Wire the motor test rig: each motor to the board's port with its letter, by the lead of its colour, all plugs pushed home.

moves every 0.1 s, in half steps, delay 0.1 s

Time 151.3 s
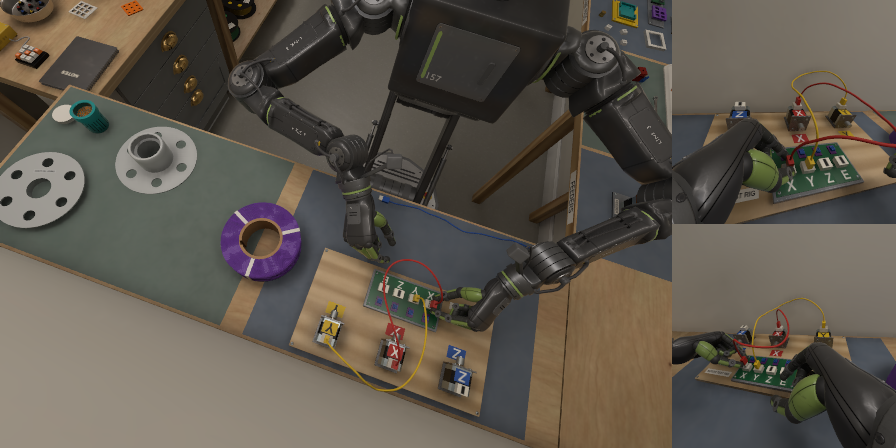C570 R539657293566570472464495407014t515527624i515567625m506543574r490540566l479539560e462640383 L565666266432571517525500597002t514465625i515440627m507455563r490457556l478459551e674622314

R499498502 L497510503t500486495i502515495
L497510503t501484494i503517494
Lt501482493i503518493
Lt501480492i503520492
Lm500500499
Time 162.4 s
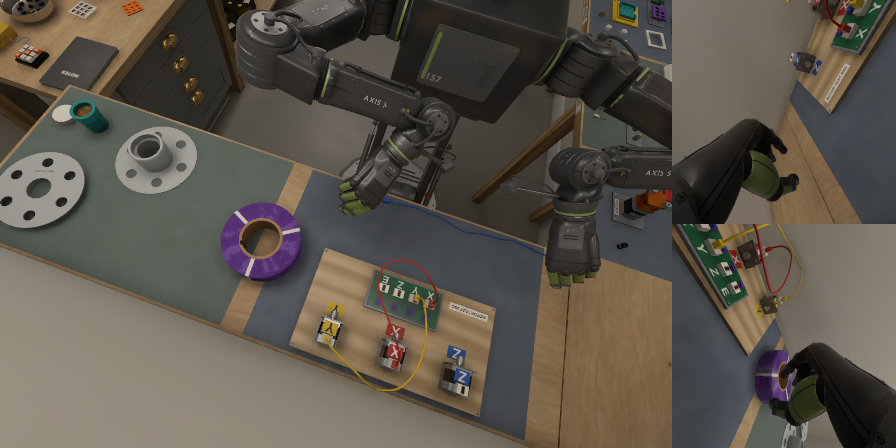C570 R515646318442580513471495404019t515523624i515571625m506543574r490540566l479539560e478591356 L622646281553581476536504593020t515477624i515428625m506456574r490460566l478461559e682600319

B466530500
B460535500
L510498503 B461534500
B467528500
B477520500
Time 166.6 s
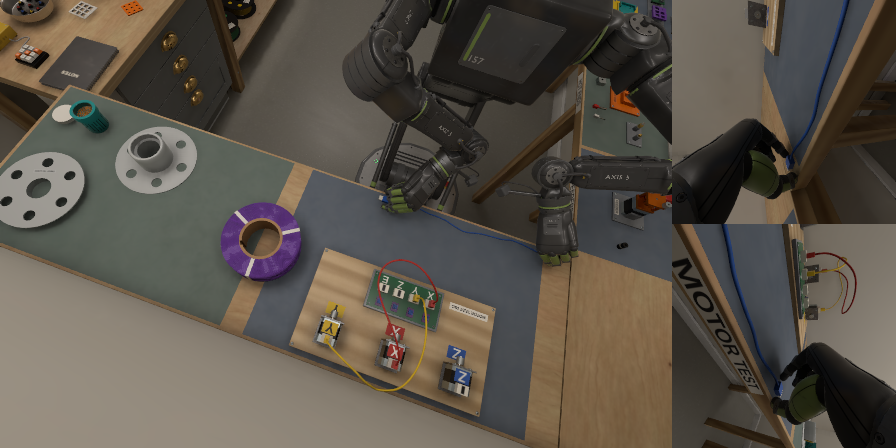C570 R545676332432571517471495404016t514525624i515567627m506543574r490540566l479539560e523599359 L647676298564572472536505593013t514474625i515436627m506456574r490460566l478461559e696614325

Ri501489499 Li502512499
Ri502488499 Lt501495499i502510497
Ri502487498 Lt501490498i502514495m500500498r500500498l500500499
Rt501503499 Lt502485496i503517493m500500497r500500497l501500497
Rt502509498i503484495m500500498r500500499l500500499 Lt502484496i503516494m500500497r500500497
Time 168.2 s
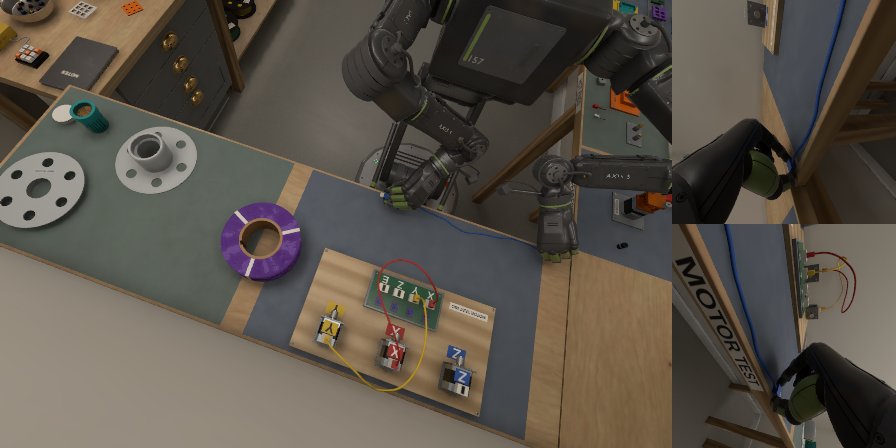C570 R545676333432571517471495404010t515525624i516556625m506543570r490540562l479540556e522598359 L647676299564572472536504593010t515475624i516444625m506456568r490460560l478460554e696614325

R498502506t500496500i499519499m500500502 L500500506t500504500i499483500r500499503l500501504
Rt500502500i499517499m500500502r500500502 Lt500499500i499489500m500500502r500500504
R499500502i499509500m500500502r500500502l500500501 Lm500500502r500500503l501501502
Ri499500501m500500502l500500501 Li500501500m500500502l501500502
Ri500495501r500500502 Lm500500502r500500502
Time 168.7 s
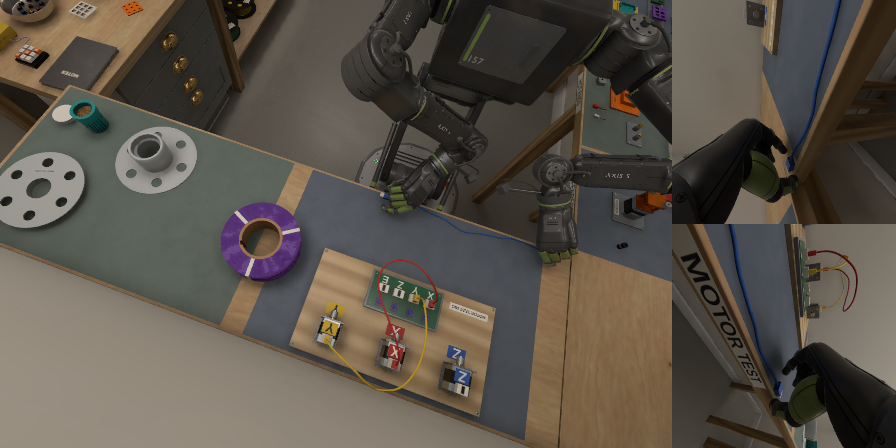C570 R545677334432571518471496404024t515522624i515577624m506543573r490540564l479540558e522599359 L647676299564572473536504593022t515479624i515428625m507456571r491460564l479461558e696614326

Ri500494501l500499501 Lm500500502
Ri501495500 L499500502m500500502
R500502503i501496500
Ri501496500
hold
hold
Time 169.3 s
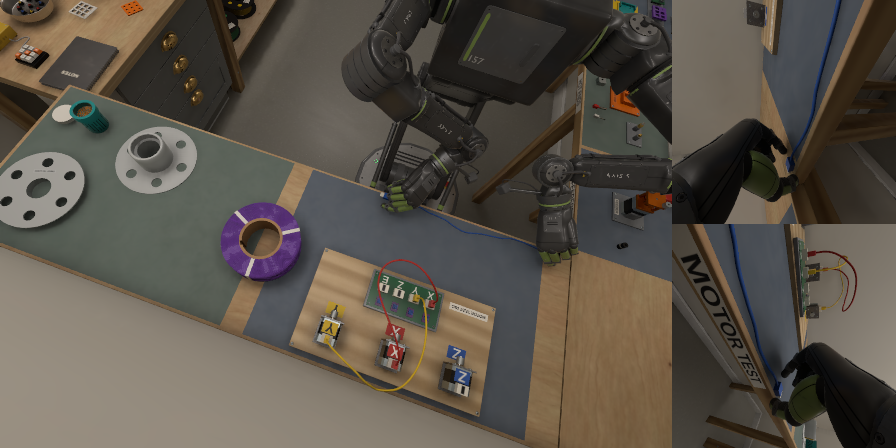C570 R545677334432571517471495404020t515523624i515572625m506543574r490540566l478539559e522599359 L647676299564572472536504593020t515478624i515429625m507456574r491460566l479461560e696614326

hold
Rt500504500i500492499 Lt500495500i500504500
Ri500493500
Ri501493500 L500500503t500495500i500505500
Rt500503500i501493499 Lt501495500i501505500
Rt500503500i501491499 Li501506500
Rt500503500 Lt501495500i501507500
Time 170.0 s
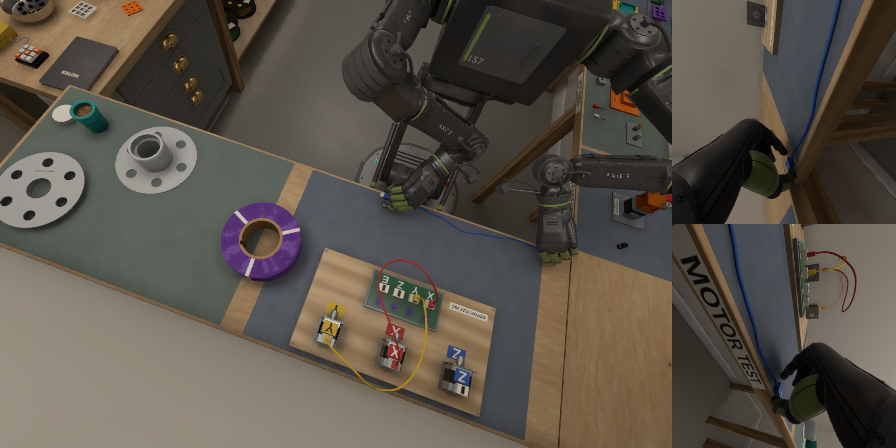C570 R545676334432571517471495404015t515526624i514569626m506543574r490540566l478539559e523599359 L647676299564572472536504593014t515473625i514431626m507456574r491460566l479461560e696614325

Rt500504500i501492499 Lt500495500i501507500
Ri501491499 Lt500495500i501508500
Rt500504500 Lt500495500i501509499
Ri501491499 Lt501499500i502511499
Rt501504500i502490499 Li502511499
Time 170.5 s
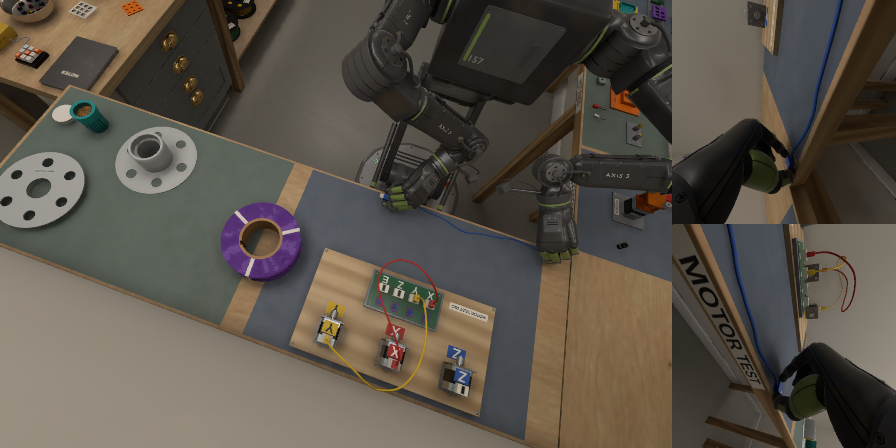C570 R545676334432571517471495404008t514531624i515564627m506543574r490540566l478539559e523599359 L647676299564572472536504593007t514468625i515436627m507456574r491460566l479461560e696614325

Rt501499500i502490499 Li502511499
Ri502488499 Lt500495499i501509498
Rt501503499i502491497 Lt501490497i502513495m500500499r499500499l500500499
Rt501510498i503486495m500500499r500501498l501501499 Lt502484495i503515494m500500497r500500497l500500497
Rt501515496i503482493m500500497r500500497l501500497 Lt502481494i503517493r500500497
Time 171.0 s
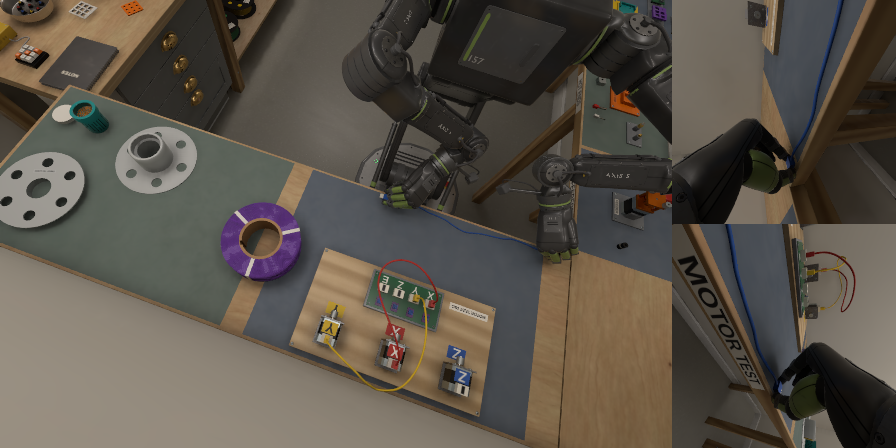C570 R545676334432571517471495404006t515531624i515560627m506543574r490540566l478539559e523599359 L647676299564572472536505593004t514468625i515442627m507456574r490460566l479461560e696614325

Rt501517495i503482493l501500497 Lm500500497r500500497l501500497
Ri503482494m500500497r500500497l501500497 Lm500500497r500500497l501499497
Rm500500497r500500497 Lt502483495m500500497r500500497
Rm500500497r500500497l500500498
Lm500500497r500500497l500500498
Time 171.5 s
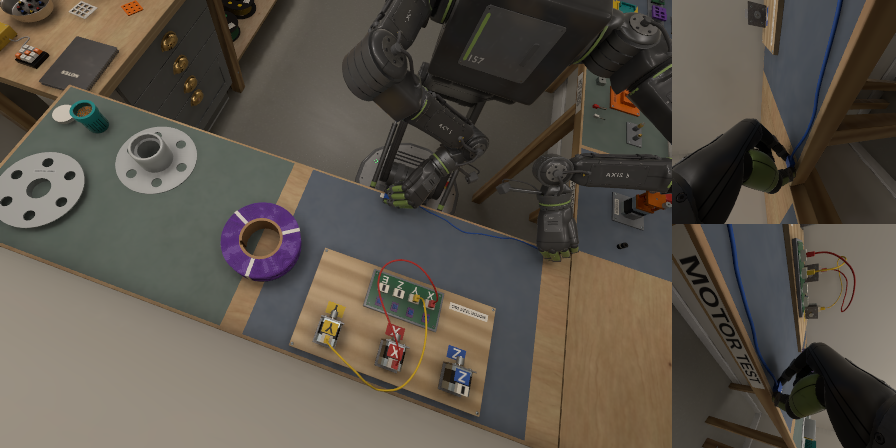C570 R545676334432571517471495404003t515532624i516557626m506544570r491540562l480539556e523599359 L647676299564572472536505593003t515467625i516442626m507456569r490460561l479460555e696614325

Rt502516495m500500497r499500497l500500498
hold
Lm500500497r499499498l500499498
Rm500500497r500501498l500501498
hold
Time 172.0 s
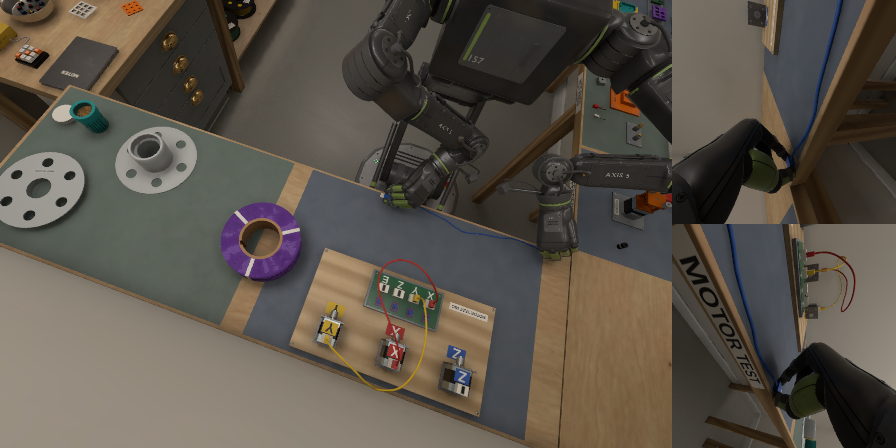C570 R545676334432571517471495404003t515532624i516557626m507544566r490540558l479539553e523599359 L647676299564572472536504593003t515467625i516442626m507456564r490460557l479459552e696614325

Lm500499499r500498499l500499499
Ri503483494m500501499r500502499l500501499
hold
R497502503t503519494i504480492l500501500 L500500503t503479492i504520492r500499500
R497496503t503520493r499501499 L499492502
R500484503i502479491 L497482503502500501500t503479492i503521491e504488501
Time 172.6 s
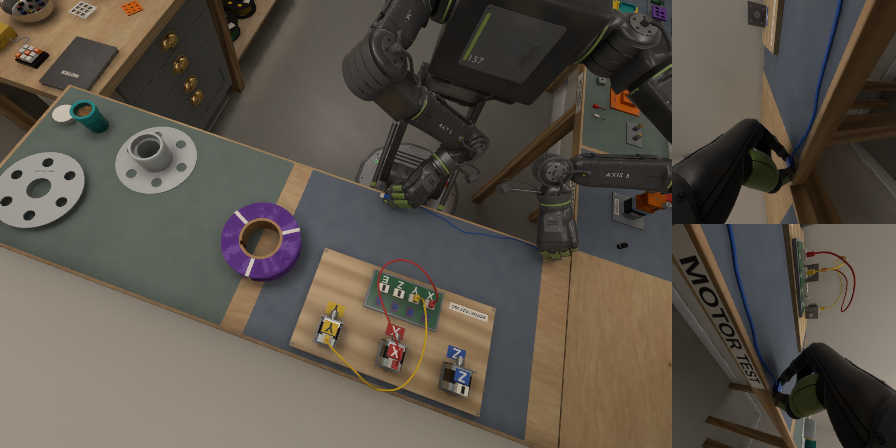C570 R545676334432571517471495405004t515532624i517557627m507545563r490542556l478541551e523599359 L647676299564572472536504593003t515467625i516442627m507455563r490457556l478458551e696614325

R502472501500500494500e494474508 L495466503502500504500t503480493e507478504
R502454501496500489500t506519493i495480490 L492448504502500510500t504485495i501517494e515474507
R502440501493500481500t509513496i490485493r500501500 L485438505504500520500t503490497i502511496
R502436501491500474500t510506499i492490496m500500499e459442539 L481436507508500528500
R503434497489500467500i499490496e457436547 L476432506512498532500i501511496
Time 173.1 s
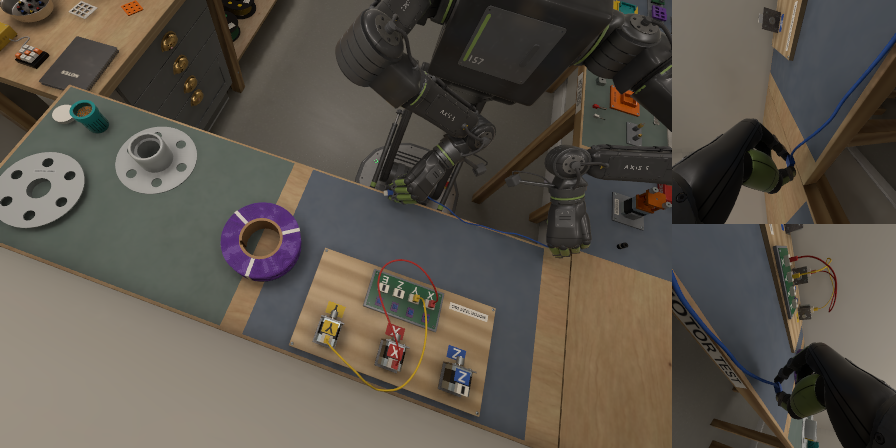C570 R546667333438577515470495405002t511534624i519557626m507545563r490543556l478542551e518591362 L646667299558577474535505593003t516466625i516441627m507455563r490457556l478458551e700609327

R505436497490502465500t504511497i501491497e449452551 L476436506513498534500t501489497
R504442495490502465500t501512497e446474551 L475442505513500534500
R504450495489500464500e445488553 L474450506513500534500
R504464495489500464500e444506547 L474462506513498534500
R504472495489500464500e445522543 L472472505511498536500
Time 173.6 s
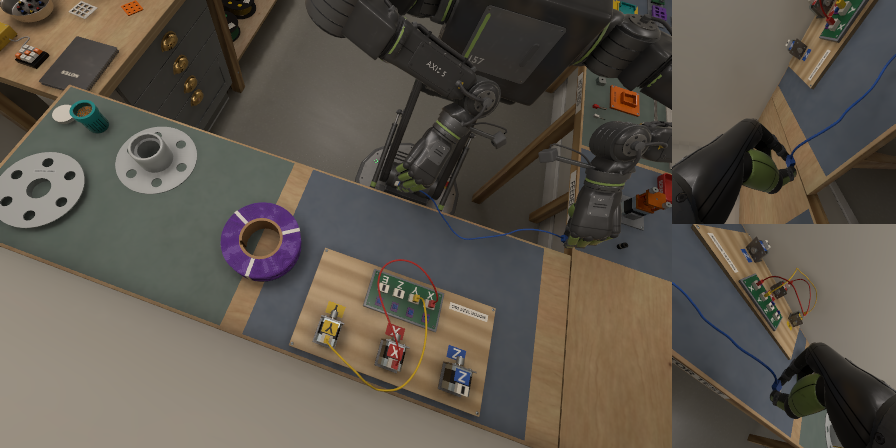C570 R548652332465593507468495405004t518532625i516557626m507545562r490543556l478542551e505581376 L638652301532593485533504594003t516467625i516441626m507455563r490457556l478458551e708603334

R502478494489500467500t499510497m500500501 L472478505511500536500
R502482494489502467500 L472480505513500534500
R505482494489502464500 L472480505513500534500
R505482494489500464500 L471480507513500534500
R504480495489500464500 L471480507511498536500
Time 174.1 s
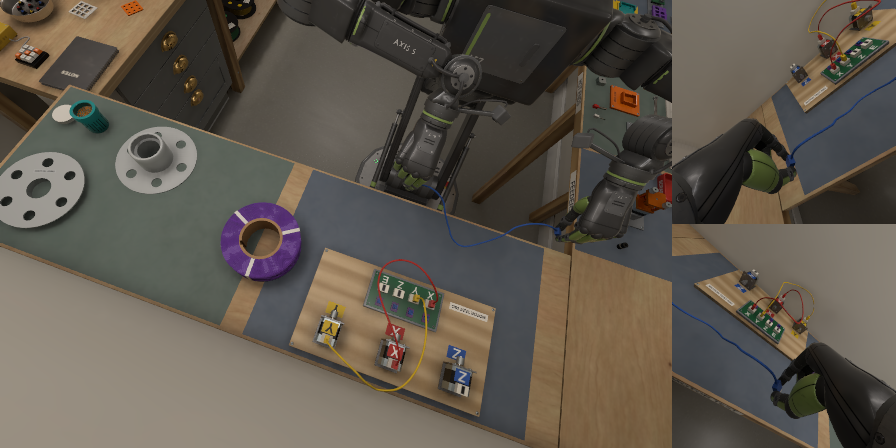C570 R551647329496600498466496406004t517532625i516557626m507545563r490543556l478542551e492586387 L630646302500600496531503595003t516467625i516441626m507455563r490457556l478458551e714603339

R504480495489500464500 L472480505511498536500
R505482494487500466500 L474482506513500534500
R505484494487500466500 L474482506513500534500
R505484494489500464500e476526540 L472482505513500534500
R505484494490500465500e479524537 L472482505513498534500
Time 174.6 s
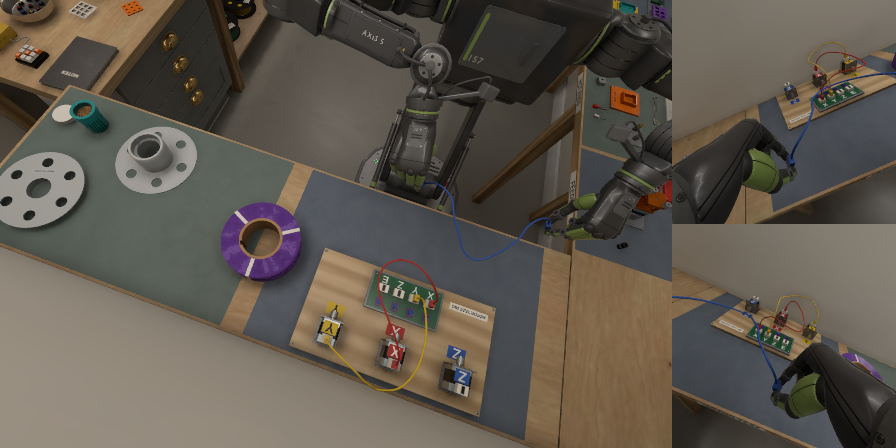C570 R554642327525596488465497406004t517532625i516557626m507545563r490543556l478542551e484594398 L622642304472596507530502595003t516467625i516441626m507455563r490457556l478458551e718606343

R505482494489502464500e483522535 L471484507511498536500
R505484494487502466500e484524534 L471484507511500536500
R504484495489500467500e486530532 L474484506513500534500e508504509
R504486495490500468500e487530528 L475484505511500530500
R503490497492500475500t499511497e493518520 L480488504507500522500
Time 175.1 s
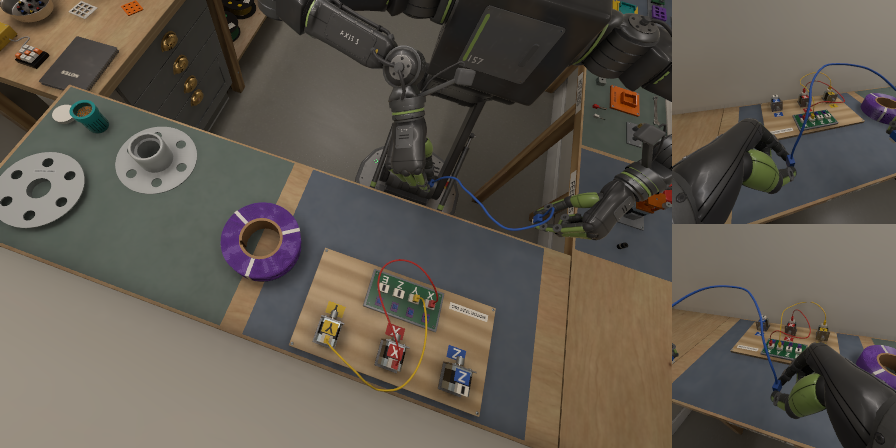C570 R557638324557579478464500407004t517532625i516557626m507545563r490543556l478542551e479601407 L612637306440578518529499596003t516467625i516441626m507455563r490457556l478458551e720608346

R501494498495500485500e498508512 L489494504505498515500t500489497i502511497
R502496501
L500496503500500503500
L500498503
hold
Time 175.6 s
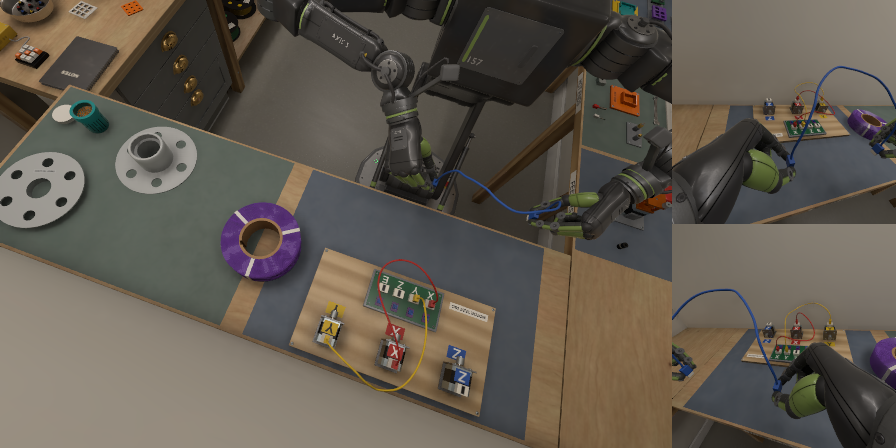C570 R558636323566571475463501407004t515533625i516558626m507545563r490543556l478542551e478603410 L609635306431570521528499596003t515466625i516441627m507455563r490457556l478458551e721609346

hold
hold
hold
hold
B505501500
B518502500
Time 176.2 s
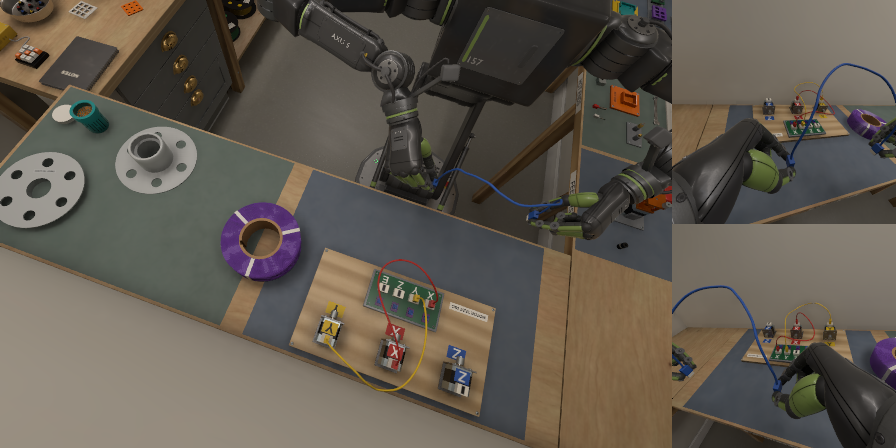C570 R558636323566571475463501407004t515533625i516558626m507545563r490543556l478542551e478603410 L609635306431569521528498596003t515466625i516441627m507455563r490457556l478458551e721609346

B532504500
B542506500
B544507500
B540506500
L502496507 B528504500
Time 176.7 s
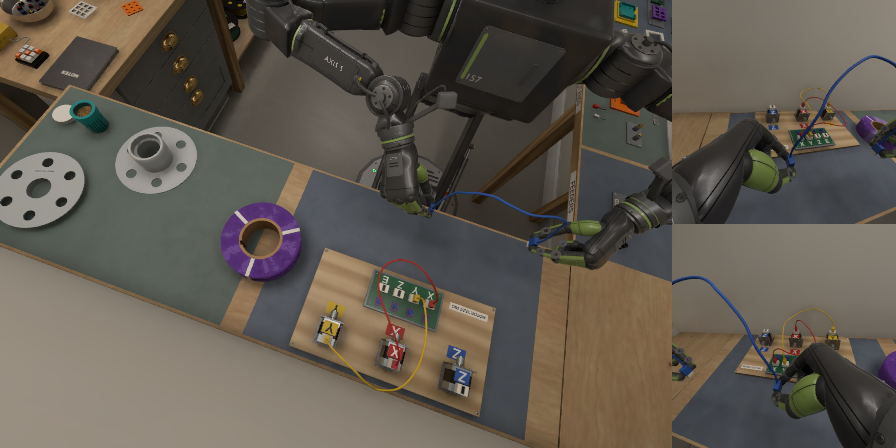C570 R555636309566571475463501407004t515533625i516558626m507545563r490543556l478542551e475603394 L606635292431570521528499596003t515466625i516441627m507455563r490457556l478458551e717609330

B513502500
hold
hold
hold
hold
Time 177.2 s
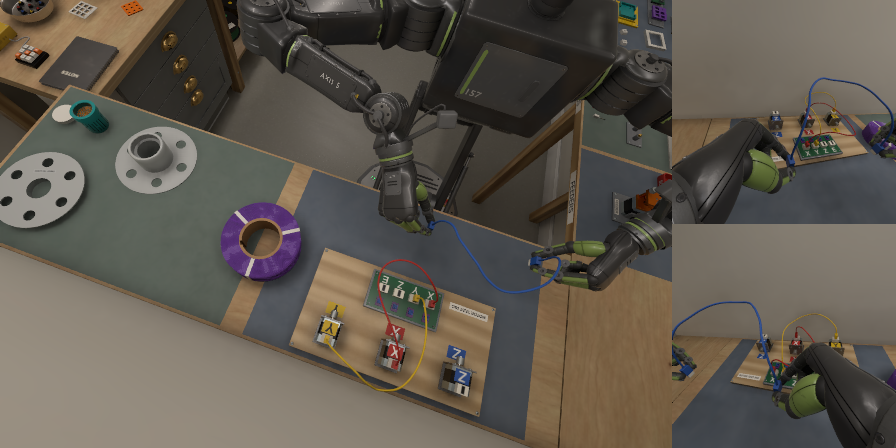C570 R553635301566571474463500407004t515533625i516558626m507545563r490543556l478542551e473603387 L605635283431569521528499596003t515466625i516441627m507455563r490457556l478458551e717609323

hold
hold
hold
hold
hold
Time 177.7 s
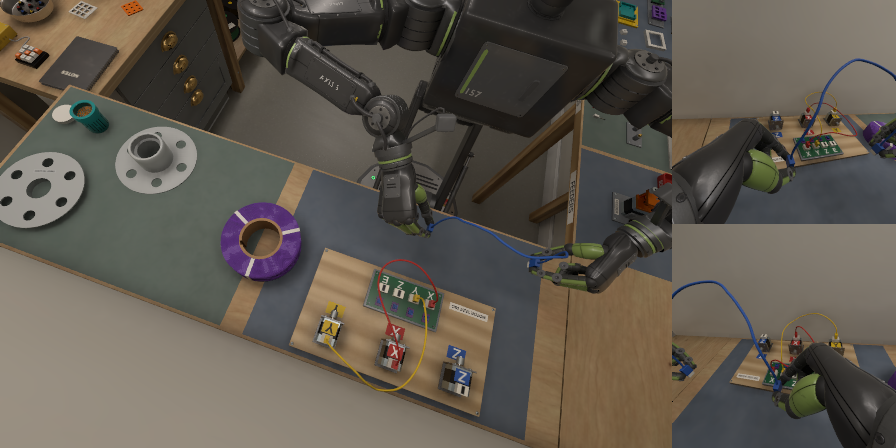C570 R553636299566571475463501407004t515533625i516558626m507545563r490543556l478542551e473603386 L604635282431569521528498596003t515466625i516441627m507455563r490457556l478458551e716609323

hold
hold
hold
hold
hold
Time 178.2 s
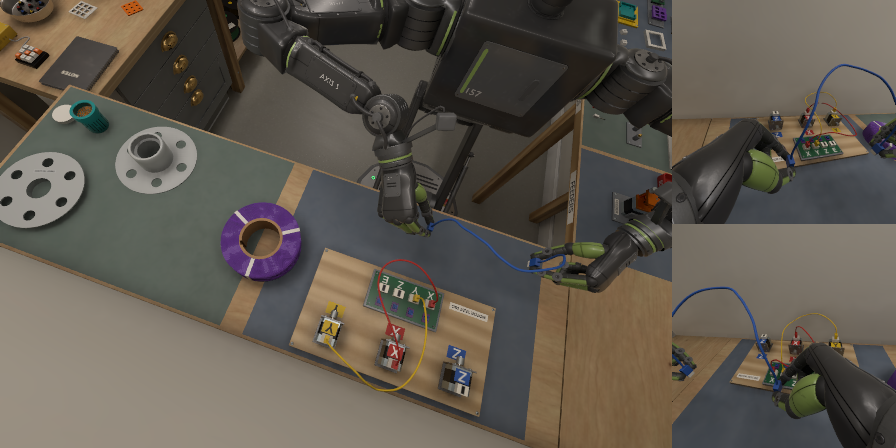C570 R553636299566571475463501407004t515533625i516558626m507545563r490543556l478542551e473603386 L604635282431569521528498596003t515466625i516441627m507455563r490457556l478458551e716609323

hold
R494516498 L495500496
R485536493499500502500 L491504489
R475562486496498502500 L484510481499500502500t502489497
R467580480494498500500 L480512475497500500500
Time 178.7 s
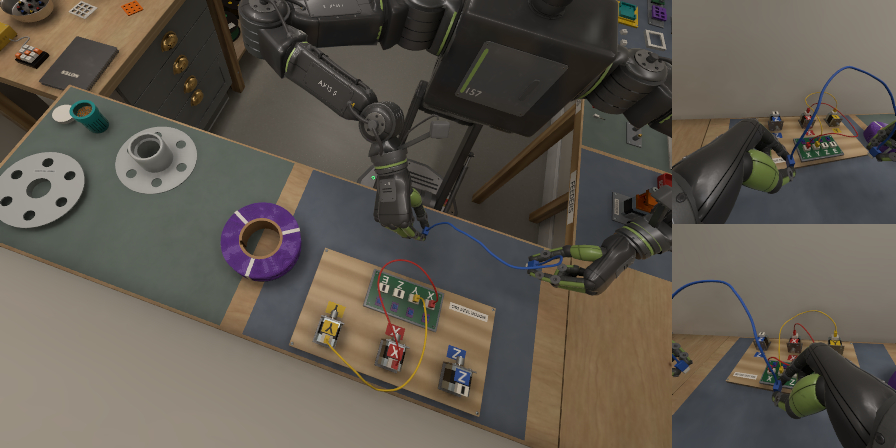C570 R552640298566571475464500407004t515533625i516558626m507545563r490543556l478542551e473605387 L603636281431569521528498596003t515466625i516441627m507455563r490457556l478458551e715609321

R464586475496498502500 L475512471497500500500
R465578470496498502500t502513496i502488496 L476512469497500500500
R471558460t502515495i502486495e507522480 L478514471
R479538448t503516495i503484495e511510465 L481516473496500502500
R484520442t502518494i503482494e515500455 L485524477
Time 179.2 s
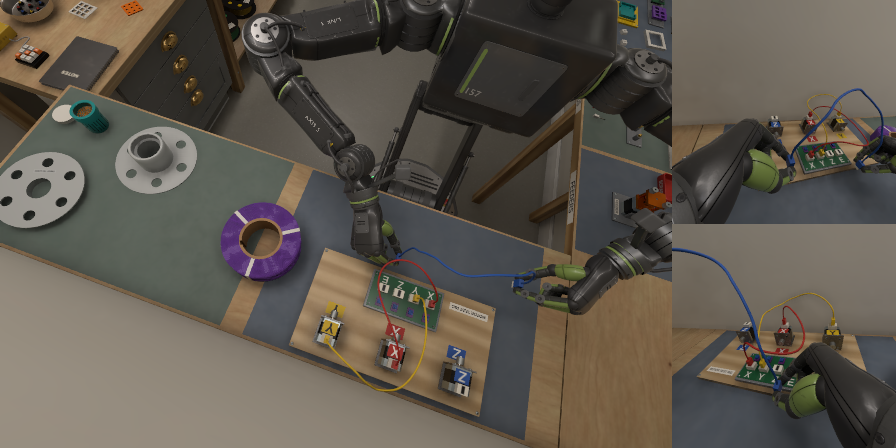C570 R543660290566571474466497406003t515533624i516558626m507545563r490543556l478542551e473615386 L597640273431569520528500596003t516466625i516441627m507455563r490457556l478458551e709611315

R490512447499502502500t502519493i503480492e514498459 L490530481
R495504454t501517494i503480492m500500499e515498460 L495534485
R498496462t501511497i503486495e515492463 L495530490
R499498473t500510497i502488496e511494475 L498528493
R499498483 L498518496
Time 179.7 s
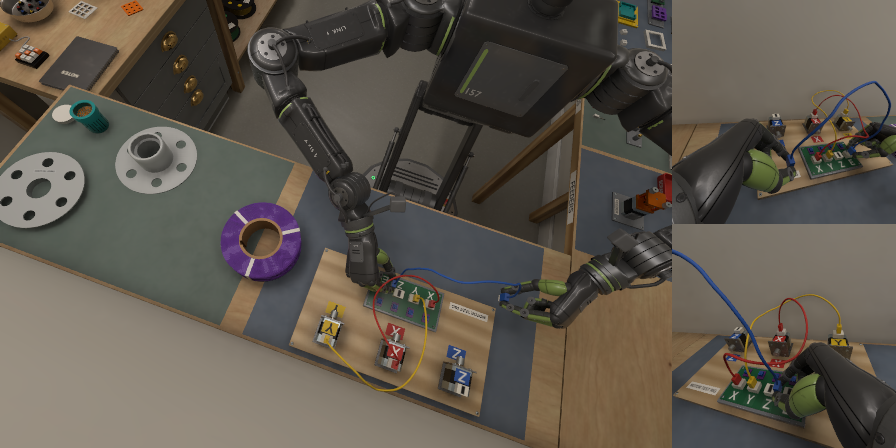C570 R541664276565571473465496406004t515532624i516557626m507545562r490543556l478542551e477614375 L594649268430569519529502596003t516466625i516441627m507455563r490457556l478458551e706614312

R501498493 L498508499
hold
hold
hold
hold
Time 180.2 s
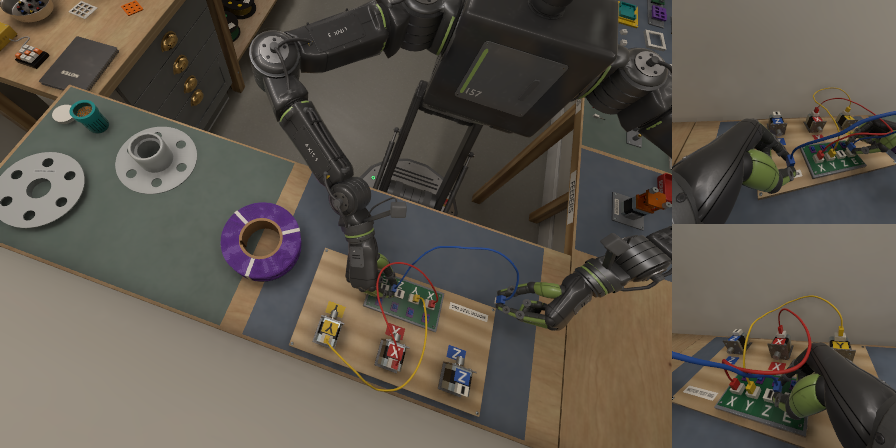C570 R541664274565571473465496406004t514532624i516557626m507545562r490543556l478542551e478614373 L594651267430569519528502596003t516466625i516441627m507455563r490457556l478458551e705615311

hold
R513500498503504500500
R524502494507506498500
R524504494505506497500
R514504496504506498500
